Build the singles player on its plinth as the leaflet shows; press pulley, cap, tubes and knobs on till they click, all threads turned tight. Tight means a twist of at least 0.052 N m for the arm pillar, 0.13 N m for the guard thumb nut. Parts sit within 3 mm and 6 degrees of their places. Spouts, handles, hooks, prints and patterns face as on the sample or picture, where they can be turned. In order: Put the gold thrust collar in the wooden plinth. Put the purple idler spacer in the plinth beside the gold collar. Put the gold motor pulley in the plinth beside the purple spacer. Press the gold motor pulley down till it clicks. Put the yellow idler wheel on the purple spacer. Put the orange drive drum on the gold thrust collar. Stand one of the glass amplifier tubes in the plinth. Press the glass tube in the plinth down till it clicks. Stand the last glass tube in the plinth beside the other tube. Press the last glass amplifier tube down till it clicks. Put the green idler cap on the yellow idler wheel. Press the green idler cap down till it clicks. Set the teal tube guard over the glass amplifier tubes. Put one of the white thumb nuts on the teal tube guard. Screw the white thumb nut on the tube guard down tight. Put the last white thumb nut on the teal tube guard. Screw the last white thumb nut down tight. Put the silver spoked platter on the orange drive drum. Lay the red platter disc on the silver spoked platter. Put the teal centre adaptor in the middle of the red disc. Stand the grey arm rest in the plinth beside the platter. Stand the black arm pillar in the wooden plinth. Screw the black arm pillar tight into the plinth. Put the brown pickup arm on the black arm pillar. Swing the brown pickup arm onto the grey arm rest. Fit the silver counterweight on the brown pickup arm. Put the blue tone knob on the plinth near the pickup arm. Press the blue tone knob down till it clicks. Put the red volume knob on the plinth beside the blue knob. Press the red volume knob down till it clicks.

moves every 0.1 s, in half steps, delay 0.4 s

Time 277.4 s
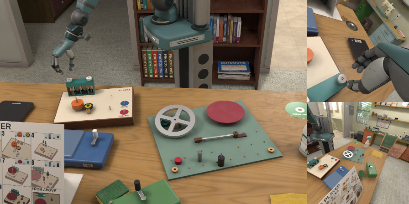C535 R389692589500600494415497448028t515525624i524568625m506568625e462578646

R507518494516472511500
R507530494514474509500
R503540495509484506500
R502542500503494504500
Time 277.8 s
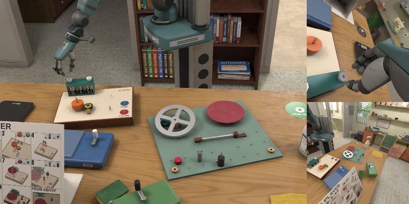C535 R390694588491599506429498430028t515525624i524568625m506568625e462578645

R500526500500498502500
hold
hold
Rt500505500i500495500m500495500
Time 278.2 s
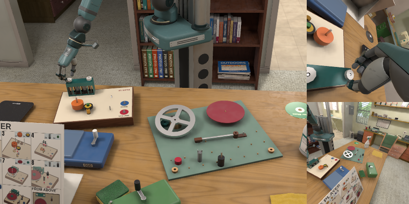C535 R391700587483598513441500419028t515525624i524568625m506568625e460581642

hold
Ri500495500
Ri500493499m500495500
Rt500499500i500493499m500495500
Ri500493499m500495500
